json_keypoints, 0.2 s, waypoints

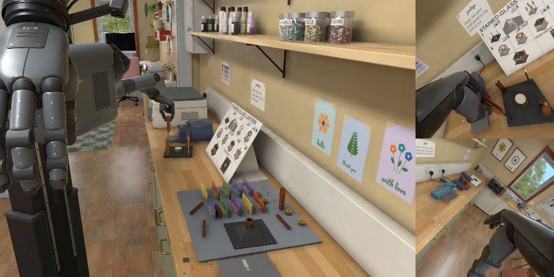R 479 -500 530, -1 0 -100, 50 -87 0, 96, tips 17 -13 122, 29 106 123, 6 107 125, -18 107 121. L -35 812 178, 3 2 -100, -76 -65 -4, 3, tips 16 -33 124, 25 -59 125, 6 -45 63, -14 -43 56. Base. Camera 740 -762 660, -31 89 -32, 94 33 0
{"right": {"points": [479.8, -499.6, 650.0, 449.7, -449.4, 530.3, 507.8, -549.8, 529.7], "thumb": [16.9, -12.7, 121.9], "index": [29.1, 106.0, 123.5], "middle": [5.6, 107.0, 124.6], "ring": [-18.0, 106.8, 121.1]}, "left": {"points": [-38.3, 809.7, 297.9, -43.2, 804.9, 177.5, -26.0, 819.6, 178.4], "thumb": [16.2, -32.5, 123.6], "index": [24.5, -58.7, 125.1], "middle": [5.6, -44.7, 63.2], "ring": [-13.6, -43.0, 56.3]}, "base": [0.0, 0.0, 0.000]}

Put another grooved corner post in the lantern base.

{"right": {"points": [479.9, -500.0, 649.8, 449.7, -449.7, 530.1, 507.8, -550.1, 529.5], "thumb": [16.8, -12.7, 121.9]}, "left": {"points": [-38.3, 809.7, 292.8, -42.2, 805.8, 172.5, -27.0, 818.8, 173.2], "thumb": [20.8, -48.8, 118.4], "index": [23.6, -42.3, 118.6], "middle": [5.6, -44.8, 63.2], "ring": [-13.4, -42.7, 56.7]}}
